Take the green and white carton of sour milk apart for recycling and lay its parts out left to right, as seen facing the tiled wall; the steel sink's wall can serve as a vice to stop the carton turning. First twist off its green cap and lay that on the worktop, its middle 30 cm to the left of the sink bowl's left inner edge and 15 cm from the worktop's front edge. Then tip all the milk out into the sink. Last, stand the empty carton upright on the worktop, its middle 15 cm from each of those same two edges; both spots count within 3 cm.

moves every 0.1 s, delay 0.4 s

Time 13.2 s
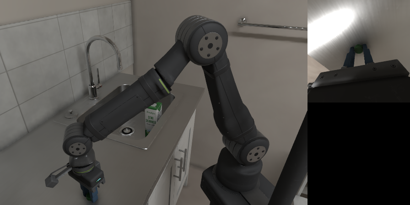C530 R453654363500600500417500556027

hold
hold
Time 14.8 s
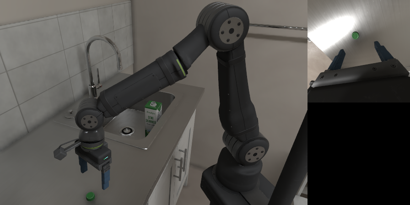C530 R459639374487598488422497562100

R527497549487511515500
R526497548489512514500
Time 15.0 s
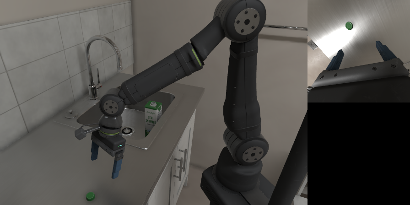C530 R463639382478596481426496567100

R526497550491513512500
R526498551492515510500
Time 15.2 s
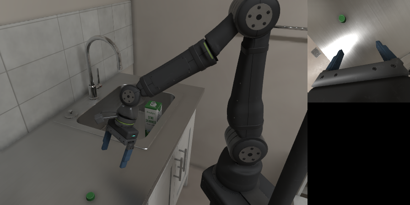C530 R470638396462588470434496575100

R526498550494517509500
R527498551496519507500
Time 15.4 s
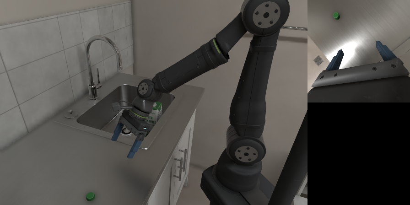C530 R474637404453582467439497579100

R527499553498521504500
R527499553499522502500
